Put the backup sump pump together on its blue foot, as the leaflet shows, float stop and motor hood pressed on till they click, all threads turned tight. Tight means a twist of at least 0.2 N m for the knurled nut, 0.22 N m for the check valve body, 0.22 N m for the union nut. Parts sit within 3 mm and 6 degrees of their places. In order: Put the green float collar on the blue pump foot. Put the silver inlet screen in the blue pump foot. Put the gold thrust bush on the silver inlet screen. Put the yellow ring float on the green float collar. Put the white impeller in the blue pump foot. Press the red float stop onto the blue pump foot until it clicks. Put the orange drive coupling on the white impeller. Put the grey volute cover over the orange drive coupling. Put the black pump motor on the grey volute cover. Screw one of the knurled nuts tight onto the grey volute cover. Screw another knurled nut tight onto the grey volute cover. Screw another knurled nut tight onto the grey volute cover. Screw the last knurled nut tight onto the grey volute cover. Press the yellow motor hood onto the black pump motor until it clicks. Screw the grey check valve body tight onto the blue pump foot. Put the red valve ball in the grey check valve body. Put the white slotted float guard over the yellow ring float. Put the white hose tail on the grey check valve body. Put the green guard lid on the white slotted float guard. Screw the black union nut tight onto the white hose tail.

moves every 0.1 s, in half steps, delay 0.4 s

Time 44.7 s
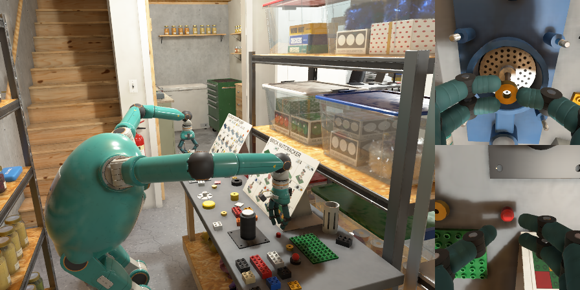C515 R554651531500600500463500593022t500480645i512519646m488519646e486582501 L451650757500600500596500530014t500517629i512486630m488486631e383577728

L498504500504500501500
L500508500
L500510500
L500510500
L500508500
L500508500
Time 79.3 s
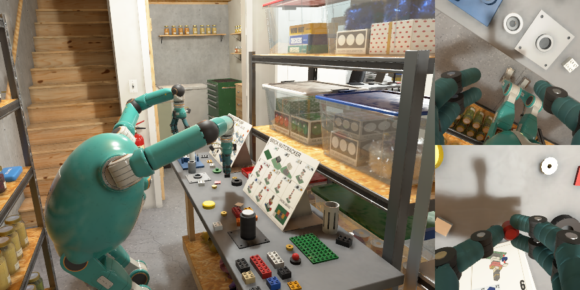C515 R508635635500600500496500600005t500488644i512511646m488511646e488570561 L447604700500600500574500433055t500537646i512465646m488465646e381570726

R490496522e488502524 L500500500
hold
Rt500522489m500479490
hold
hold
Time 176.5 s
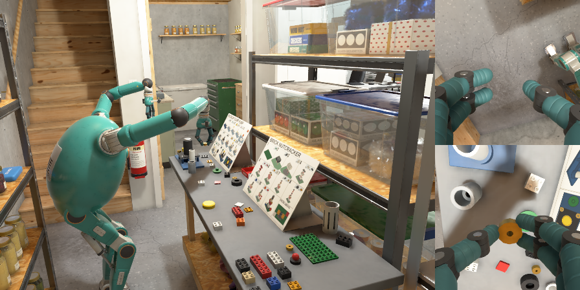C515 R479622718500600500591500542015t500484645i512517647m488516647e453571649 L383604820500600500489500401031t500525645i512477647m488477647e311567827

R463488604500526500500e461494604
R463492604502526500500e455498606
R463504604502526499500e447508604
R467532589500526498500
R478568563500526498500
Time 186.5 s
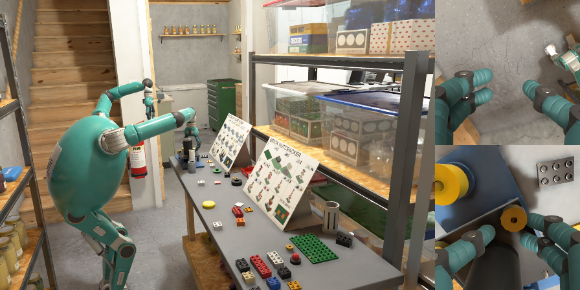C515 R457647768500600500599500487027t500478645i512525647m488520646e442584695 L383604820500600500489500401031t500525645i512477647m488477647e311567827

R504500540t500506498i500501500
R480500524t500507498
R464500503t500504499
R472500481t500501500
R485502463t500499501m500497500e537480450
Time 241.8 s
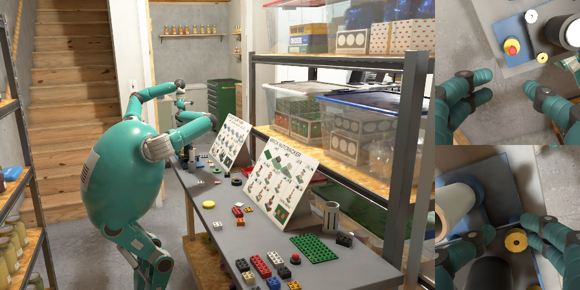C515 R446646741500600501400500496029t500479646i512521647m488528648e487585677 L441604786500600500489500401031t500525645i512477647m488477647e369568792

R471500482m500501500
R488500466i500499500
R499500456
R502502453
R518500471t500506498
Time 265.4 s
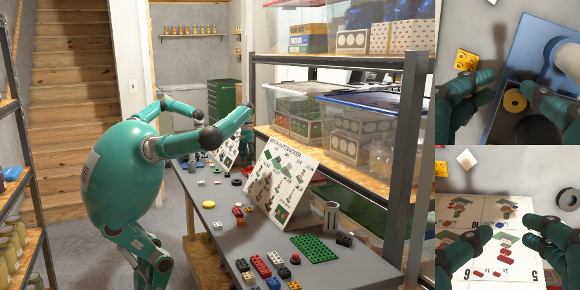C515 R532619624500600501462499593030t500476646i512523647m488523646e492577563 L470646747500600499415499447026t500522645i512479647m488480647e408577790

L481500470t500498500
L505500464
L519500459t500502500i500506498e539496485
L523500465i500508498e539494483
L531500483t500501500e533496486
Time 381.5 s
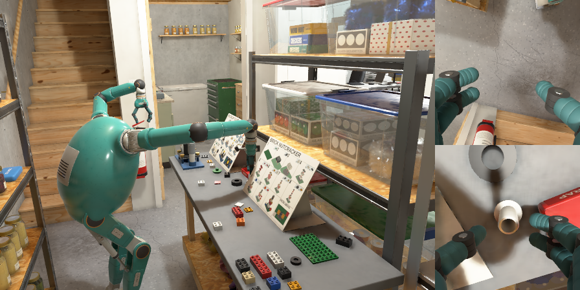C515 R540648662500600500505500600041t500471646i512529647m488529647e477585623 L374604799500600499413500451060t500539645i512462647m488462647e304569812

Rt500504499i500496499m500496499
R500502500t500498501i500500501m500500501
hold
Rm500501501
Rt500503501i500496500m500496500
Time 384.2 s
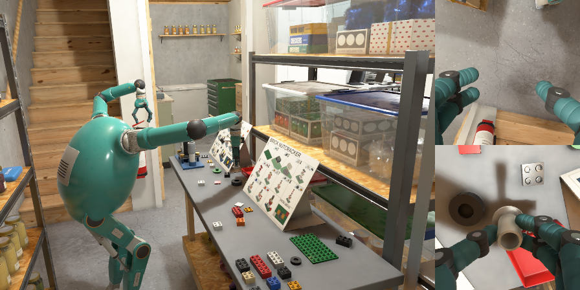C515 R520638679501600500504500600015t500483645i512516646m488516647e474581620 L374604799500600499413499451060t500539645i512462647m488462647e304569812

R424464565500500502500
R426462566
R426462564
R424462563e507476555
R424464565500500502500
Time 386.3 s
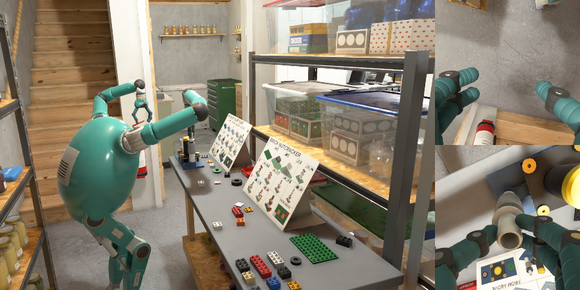C515 R459614731500600500505500600015t500483645i512516646m488516647e477568660 L374604799500600499413500451060t500539645i512462647m488462647e304569812

R500508500
R500508500
R500508500
R500510500
R500510500
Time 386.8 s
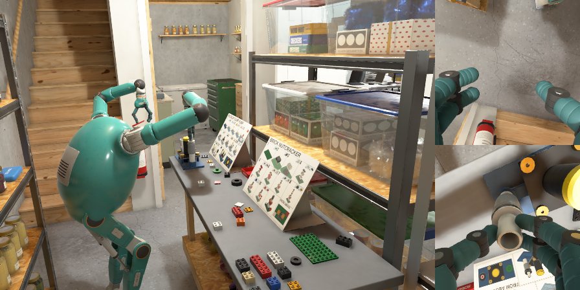C515 R459616731501600503504497600015t500483645i512516646m488516647e477569659 L374604799500600499413500451060t500539645i512462647m488462647e304569812

hold
R500500500
hold
hold
hold
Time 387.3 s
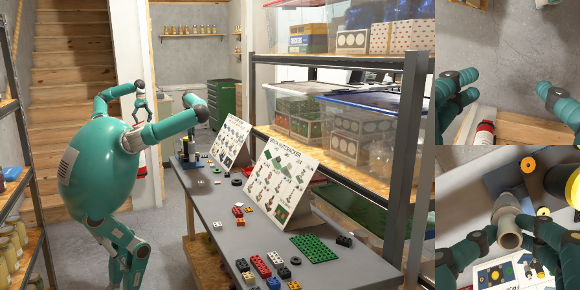C515 R459618731501600503504497600015t500483645i512516646m488515647e478570659 L374604799500600499413500451060t500539645i512462647m488462647e304569812

hold
hold
Rt500506498i500496498m500495498
Rt500501500i500499500m500499500
Rt500498500i500502500m500502500
Rt500497500i500503500m500503500
Rt500496500i500504500m500504500
Rt500496500i500504500m500504500
Rm500504500
Rm500502500
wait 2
R506496500
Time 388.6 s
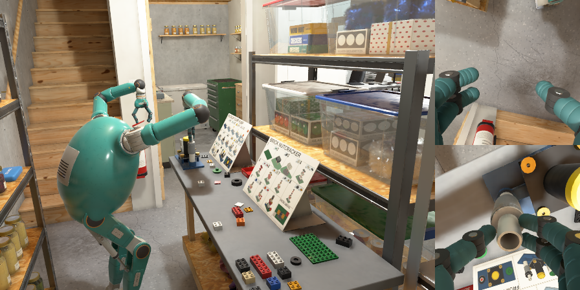C515 R459618731501600503504497600024t500479646i512520647m488520647e478570659 L374604799500600499413500451060t500539645i512462647m488462647e304569812

R516490502
R536502505
R560526509
R580548508
R588558504498500501500
R586564487
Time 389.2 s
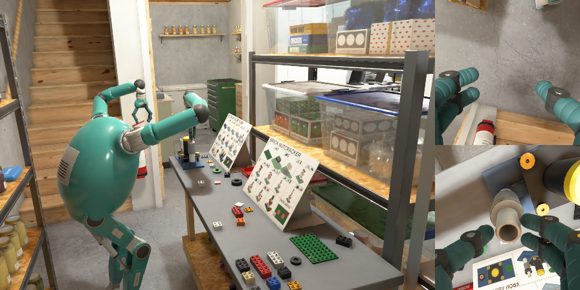C515 R462617732501600503504497600027t500477646i512522647m488522647e478570659 L374604799500600499413500451060t500539645i512462647m488462647e304569812

R577566466e509528465
R562562441e505518446
R547558421
R533550418498500500500
R525542426
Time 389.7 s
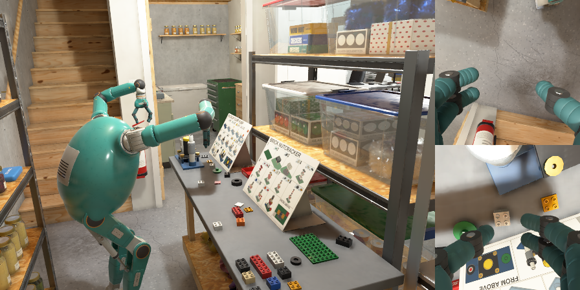C515 R483631731500600501505499600027t500477646i512522647m488522647e480578657 L374604799500600499413500451060t500539645i512462647m488462647e304569812

R519532443
R515524458
R508514475
hold
hold
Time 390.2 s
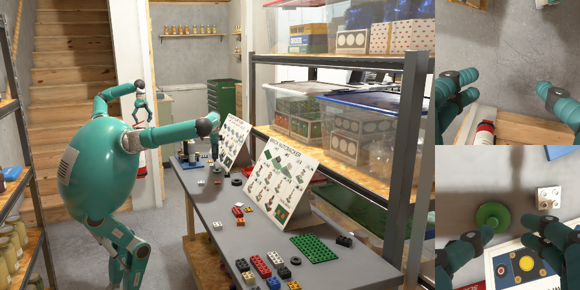C515 R494645711500600500504500600027t500477646i512522647m488522647e481583640 L374604799500600499413500451060t500539645i512462647m488462647e304569812

hold
R500508498t500502499i500498499m500498499
R503520497t500506499i500496499m500495499
R503528497t500502500i500499500m500498500
R502532499t500505499i500497499m500496499
R500530500t500499501i500500501m500501501
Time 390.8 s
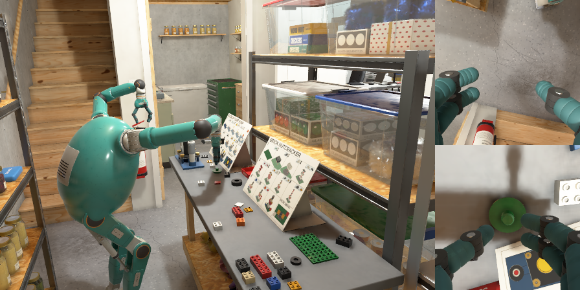C515 R496648707500600500504500600027t500477646i512522647m488522647e480584634 L374604799500600499413500451060t500539645i512462647m488462647e304569812

R500526500m500501500
R500520500
R500514500
R500506500t500499500
hold
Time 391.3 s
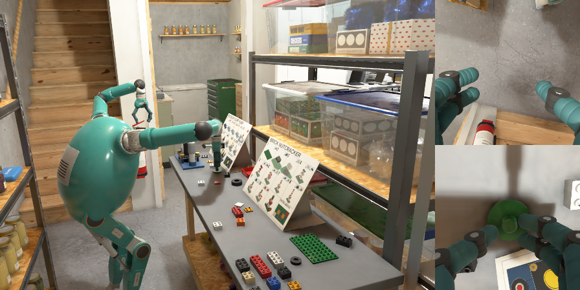C515 R496655706500600499504501600019t500482645i512519646m488518646e480587634 L374604799500600499413500451060t500539645i512462647m488462647e304569812

hold
Rt500505500i500494500m500496500
hold
Rt500505500i500494500m500496500
Rt500506500i500494500m500495500
Rt500505500i500494500
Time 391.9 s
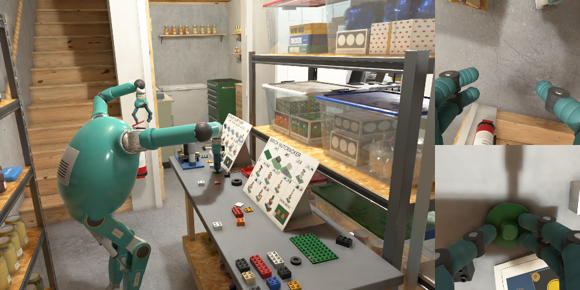C515 R496658706500600500504500600023t500480646i512519647m488519646e481588635 L374604799500600499413500451060t500539645i512462647m488462647e304569812

Rt500501499i500499499m500495500
Rt500500499m500495500
Rt500505498i500495498m500498499
Rt500510497i500492498m500497498
Rt500511496m500497498
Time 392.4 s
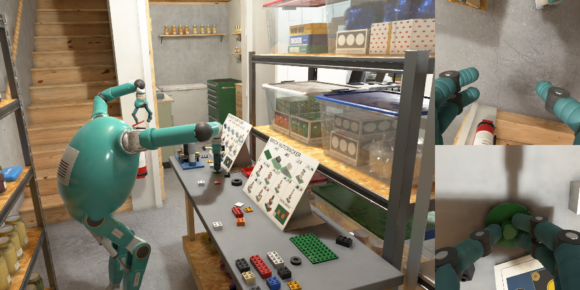C515 R496658706500600500504500600010t500486646i512513648m488514647e481588634 L374604799500600499413500451060t500539645i512462647m488462647e304569812

R500492500m500495498
R500476500t500509497
R500452500t500508497i500492497e495478497
R500426502e494466500
R493408513
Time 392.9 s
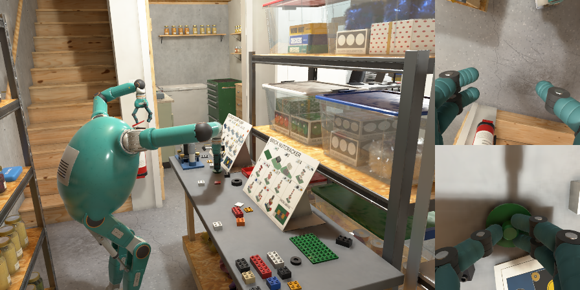C515 R496658706500600500504500600008t500487645i512512647m488513646e481588634 L374604799500600499413500451060t500539645i512462647m488462647e304569812

R484404529
R473416549
R462434569
R454450583
R451460589
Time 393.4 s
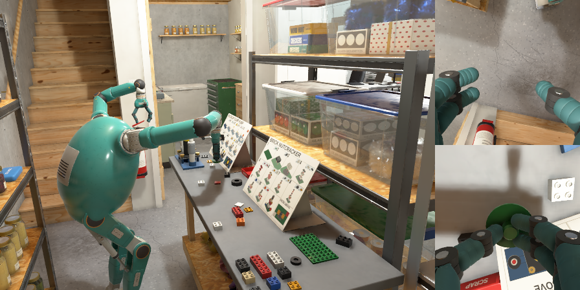C515 R495640708500600500504500600008t500487646i512512647m488513646e480582635 L374604799500600499413500451060t500539645i512462647m488462647e304568812

R450464591e494482589
R448466592e487478592
R448466592e480478594
R450466591
R450468591
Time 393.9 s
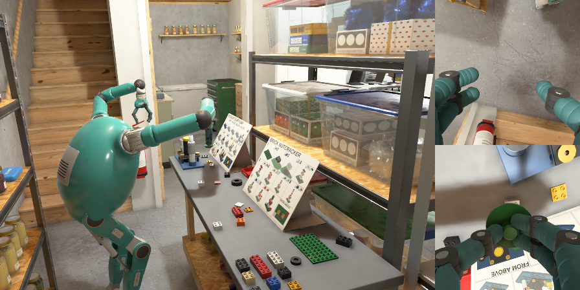C515 R484624729500600500504500600008t500487646i512512647m488513646e480577653 L374604799500600499413500451060t500539645i512462647m488462647e304569812

R448466592
R444474591m500494498
R441486588e447486588
R436506583
R429526575502502499500
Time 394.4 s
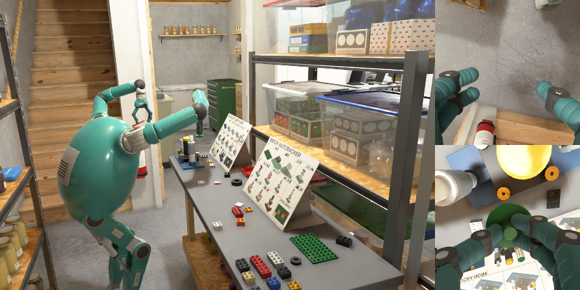C515 R469615754499600500505500600008t500487646i512512647m488513646e474572678 L374604799500600499413500451060t500539645i512462647m488462647e304569812

R432538563
R442542551
R458540537
R476534521
R490522508
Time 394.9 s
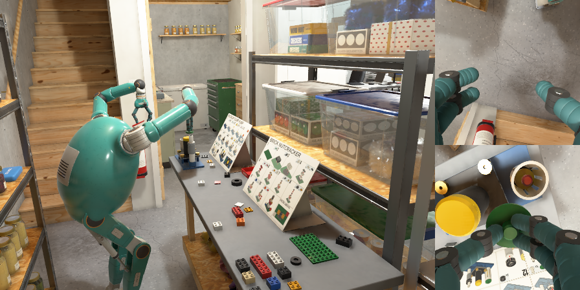C515 R451616776500600500505500600008t500487646i512512647m488513646e460571701 L374604799500600499413500451060t500539645i512462647m488462647e304569812

R498510501
hold
hold
hold
R500502498500500502500
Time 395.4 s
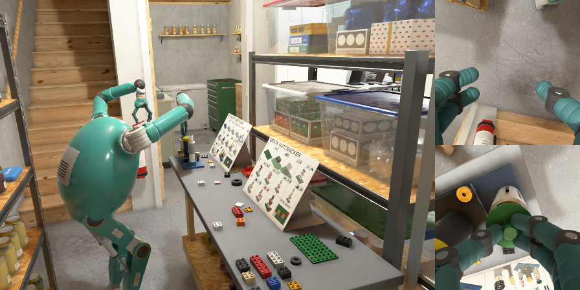C515 R443624783500600500506500600008t500487646i512512647m488513646e454576709 L374604799500600499413500451060t500539645i512462647m488462647e304569812

R499506498501500504500
R498510500e503498495
R500510500e502500499
R500508500e500500498
R500508500e502504500
R500506500
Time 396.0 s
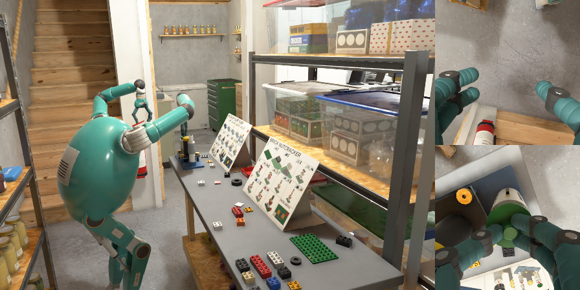C515 R443626782498600501505499600008t500487646i512512647m488513646e455577709 L374604799500600499413500451060t500539645i512462647m488462647e304569812

R500508500
R500510500
R500510500
R500508500
R500500500m500493497
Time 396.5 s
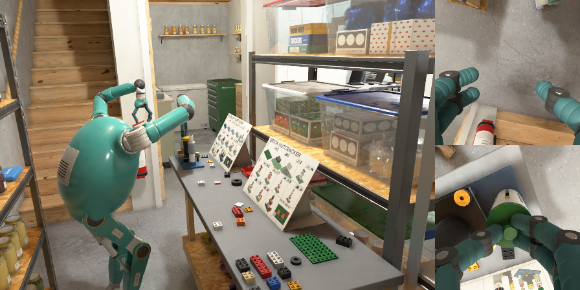C515 R443628783498600501505499600008t500487646i512512647m488513646e455577709 L374604799500600499413500451060t500539645i512462647m488462647e304568812

Rt500509497i500491497m500492497
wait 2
Rm500493497
hold
Ri500492497
Rt500504499i500497499m500497499
Rt500499500i500501500m500501500
Rt500498500i500502500m500502500
Rt500497500i500503500m500503500
Rt500496500i500504500m500504500
Rt500490500i500511500m500510500
Rt500480499i500517499m500517500
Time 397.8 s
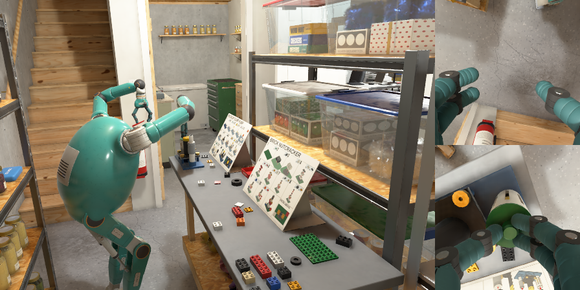C515 R443629783498600501505499600010t500486646i512513647m488514646e456578709 L374604799500600499413500451060t500539645i512462647m488462647e304568812

Rt500469498i500523499m500523500
Rt500474498m500517500
Rt500490500
Rt500501501
Rt500505501
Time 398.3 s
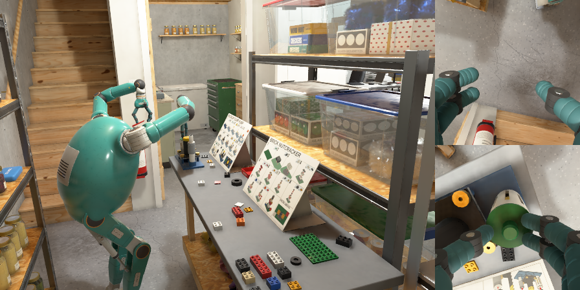C515 R443629783498600501505499600036t500472646i512526647m488526647e456578709 L374604799500600499413500451060t500539645i512462647m488462647e304569812

R500488498
R500472498
R507450489500492500500
R516434477500480500500
R534440455500474500500
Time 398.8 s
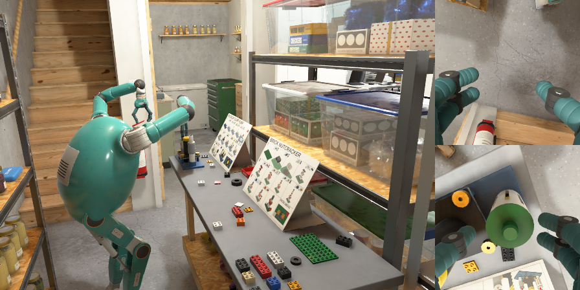C515 R443629783498600501505499600064t500458645i512540646m488539647e456578709 L374604799500600499413500451060t500539645i512462647m488462647e304568812

R551464430500470500500e549484438
R560486416500470500500e559494422
R561498412500470500500e557500415
R561506412498468500500e550508416
R561502414498468500500e541506418
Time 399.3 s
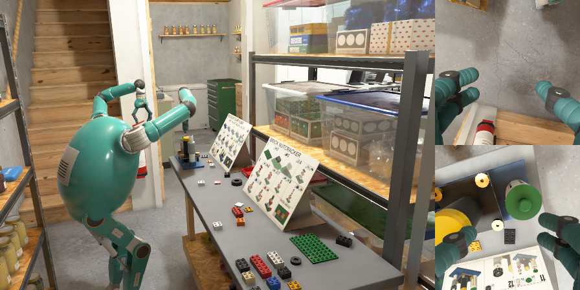C515 R448615775498600501491499600064t500459645i512540646m488540647e458572704 L374604799500600499413500451060t500539645i512462647m488462647e304568812

R563504413498470501500e536508414
R563504413498470501500
R561506414500470500500
R561506414500470500500
R561506414500470500500
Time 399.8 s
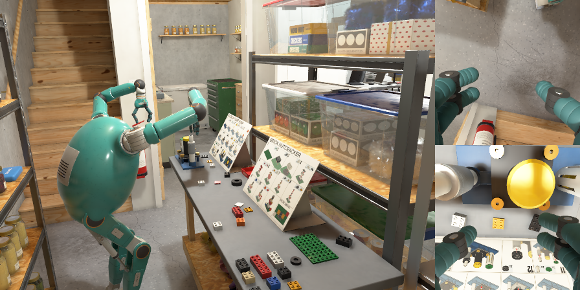C515 R466615751499600500462499592064t500459645i512540646m488540647e473572681 L374604799500600499413500451060t500539645i512462647m488462647e304569812

R559510414500468500500e507506417
R557518411498468500500e502508418
R556522411499470498500e498510419
R553526412500470498500e494514418
R551530412500470500500e489512421
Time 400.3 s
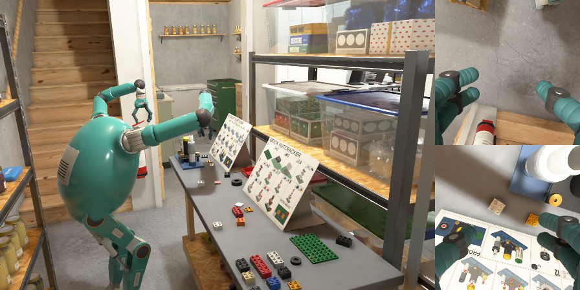C515 R483617728499600500437499578064t500459645i512540646m488540647e480576658 L374604799500600499413500451060t500539645i512462647m488462647e304568812

R549532411500470500500e484508424
R549534411500468500500
R549532411500468500500
R549532411500470498500
R551532414500470498500
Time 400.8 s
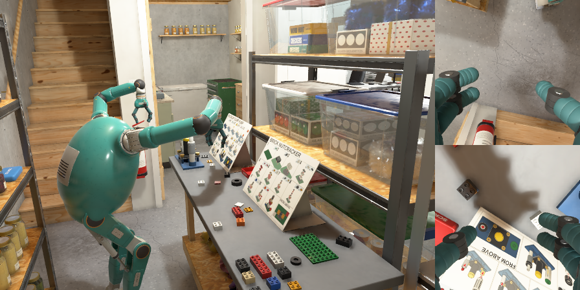C515 R498623703499600500417500556064t500459645i512540646m488540647e479579635 L374604799500600499413500451060t500539645i512462647m488462647e304569812

R549534413500468500500
R549540413500470500500
R548546417500474498500
R538554433500482498500
R523560456
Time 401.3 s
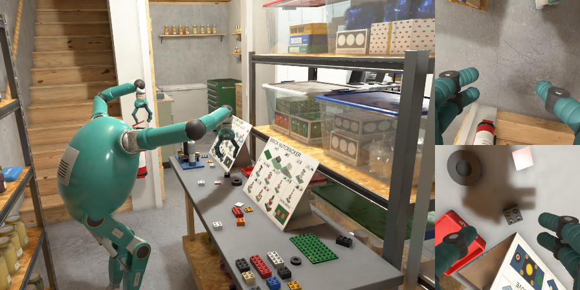C515 R512632679500600499405500530064t500459645i512540646m488540647e473581617 L374604799500600499413500451060t500539645i512462647m488462647e304569812

R512554478
R504542493
R500524500
hold
hold
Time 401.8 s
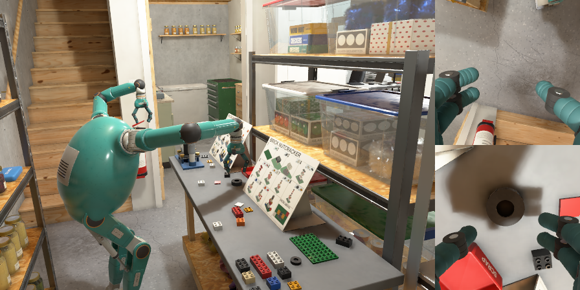C515 R521647662500600500401500513064t500459645i512540646m488540647e469582609 L374604799500600499413500451060t500539645i512462647m488462647e304569812

R500508498
R501518496502500500500
R501526494
R501530496
R499530498
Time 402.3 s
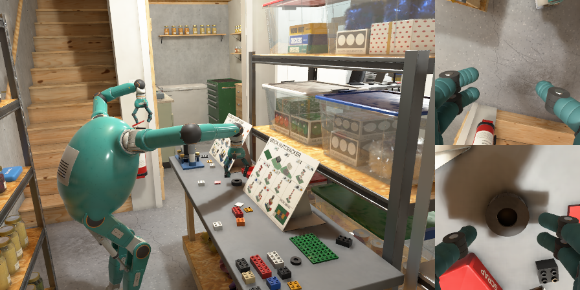C515 R522651661500600500401500513064t500459645i512540646m488540647e469583609 L374604799500600499413500451060t500539645i512462647m488462647e304569812

R498524500
R500518500
R502512500
hold
hold
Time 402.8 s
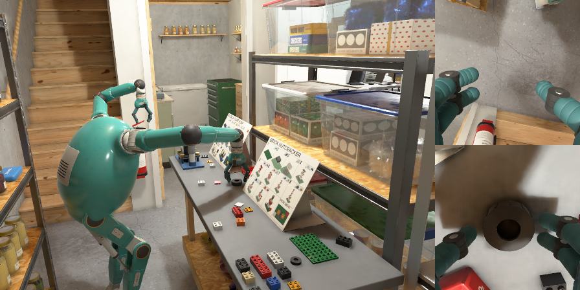C515 R522658660500600500401500513064t500459645i512540646m488540647e470584609 L374604799500600499413500451060t500539645i512462647m488462647e304569812

R498500500
hold
R500500500t500504500i500496500m500496500
Rt500505500i500495500m500495500
Rt500505500m500495500
Rt500505500i500495500m500495500
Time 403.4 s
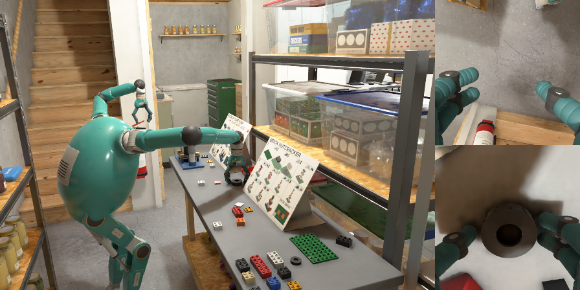C515 R522660660500600500401500513064t500459645i512540646m488540647e470585609 L374604799500600499413500451060t500539645i512462647m488462647e304569812

Rt500505500i500495500m500495500
Rt500505500i500495500m500495500
Rt500499500i500499500m500501500
Rt500506499i500496499m500496499
Rt500513497i500491498m500491498
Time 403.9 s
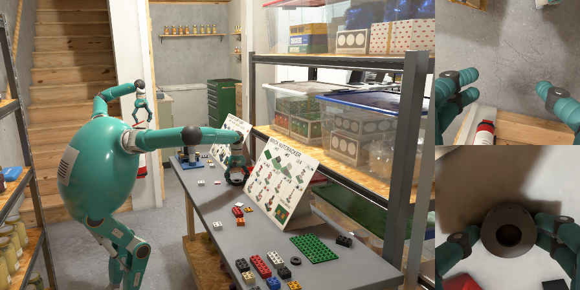C515 R522660660500600500401500513054t500464645i512535646m488535647e470585609 L374604799500600499413500451060t500539645i512462647m488462647e304569812

Rt500518495i500488497m500486497
R500498500t500517496i500488498
R498484501t500517496i500487498m500486497
R494468509500498500500
R481458524500486500500
R468454537500474500500
R456454551500468500500e499482506
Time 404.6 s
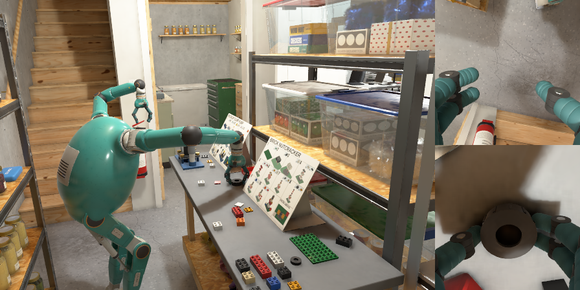C515 R522660660500600500401500513048t500467645i512532646m488533646e470585609 L374604799500600499413500451060t500539645i512462647m488462647e304569812

R448458557500464500500e507490514
R447462563500462502500e510498517
R445466560500462502500e513500522
R447462561500462500500e513496524
R447462561500464500500e515498529
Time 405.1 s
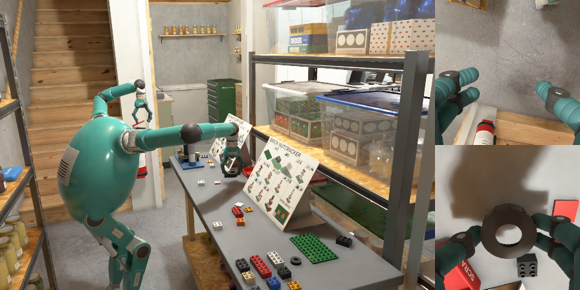C515 R515650668500600500400500497048t500467645i512532646m488533646e469582609 L374604799500600499413500451060t500539645i512462647m488462647e304568812

R447462561500464502500e516496533
R447460561500462502500
R448458559500462500500
R450454558502464500500
R450452558500462502500
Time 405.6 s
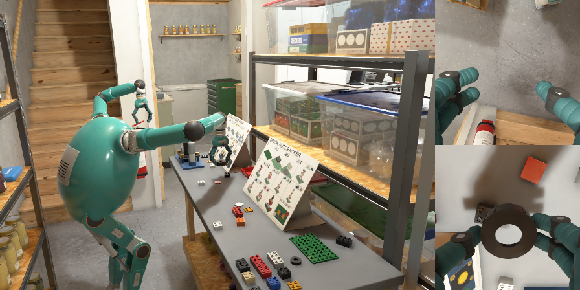C515 R501639684500600500407500463048t500467645i512532646m488533646e473581615 L374604799500600499413500451060t500539645i512462647m488462647e304568812

R453450556500462502500
R453448554500464500500
R454446552500464500500
R453446554500462500500e507480564
R455446555500462500500e503476563
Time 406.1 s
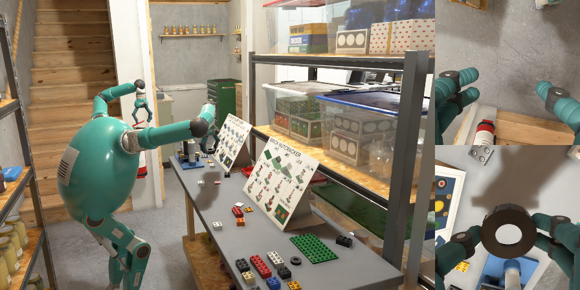C515 R486627701500600500426500432048t500467645i512532646m488533646e477580628 L374604799500600499413500451060t500539645i512462647m488462647e304569812

R455446555500464500500e499476568
R453448554500464500500e496478571
R451452556500462500500e493478568
R453460556502464500500e485464560
R462492546502468500500e488478547
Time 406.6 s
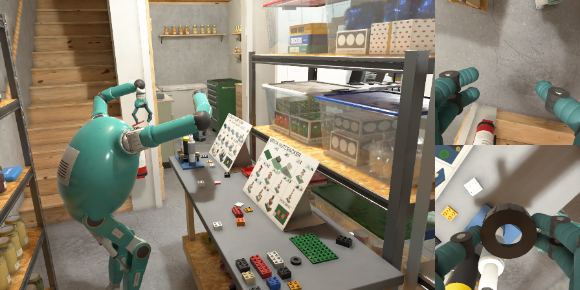C515 R473613716500600500454500411048t500467645i512532646m488533646e479575645 L374604799500600499413500451060t500539645i512462647m488462647e304569812

R474522530500474500500e497502526
R488536515500482500500
R497532505
R498518500502498500500
hold
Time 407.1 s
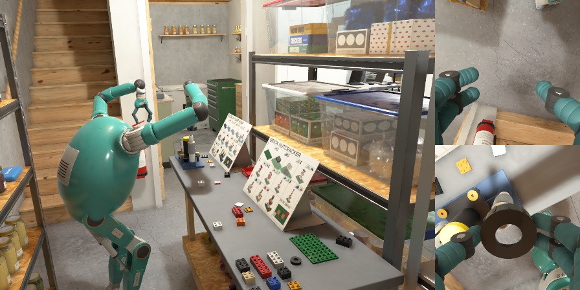C515 R461602730500600500486500401048t500467645i512532646m488533646e477569662 L374604799500600499413500451060t500539645i512462647m488462647e304568812

R500500498500500500500
hold
R502500500
hold
R500502500
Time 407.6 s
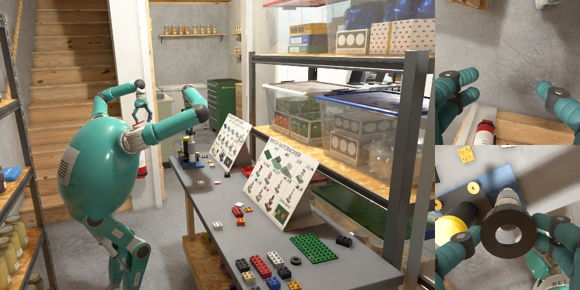C515 R459609732500600500495500400048t500467645i512532646m488533646e478571663 L374604799500600499413500451060t500539645i512462647m488462647e304569812

R500506502498500500500
R500510502497500497500
R500512500
R500510500
R500510500
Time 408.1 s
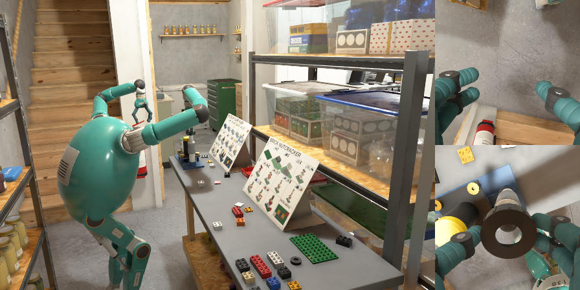C515 R459609732500600500495500400048t500467645i512532646m488533646e478571663 L374604799500600499413500451060t500539645i512462647m488462647e304569812

R500512500
R500512500
R500510500
R500510500
R500510500
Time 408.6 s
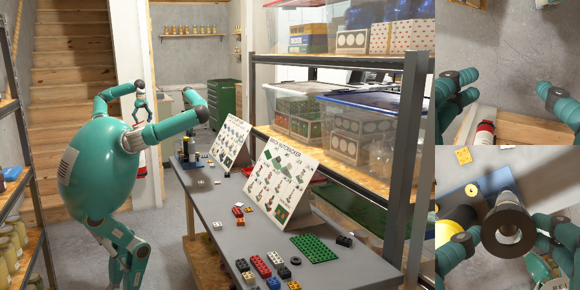C515 R459612732501600498495498400048t500467645i512532646m488533646e478572664 L374604799500600499413500451060t500539645i512462647m488462647e304569812

R500510500
R500510500
R500510500
R500510500
R500512500
